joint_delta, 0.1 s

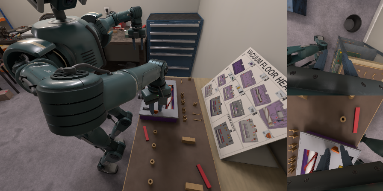R joints 106 37 -114 112 -84 72 -50, 416 -136 73, 1 0 -100, -85 -52 -1, 28. L joints 118 95 -100 140 -78 104 -45, 260 346 164, 0 1 -100, 100 -1 0, 40. Torso joints 353. Base. Camera 430 -528 507, -13 74 -66, 99 14 -4

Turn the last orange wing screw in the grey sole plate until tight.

R487503514496497512202473 L499500499500499499500500 T501 B500500500
